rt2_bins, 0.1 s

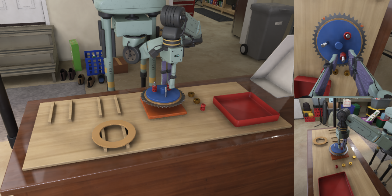R 728 34 111, 0 0 -100, -99 -17 0, 29. Base. Camera 1520 -257 520, -84 21 -50, 24 97 1

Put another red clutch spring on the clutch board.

0 128 128 127 127 128 127 227 128 128 128
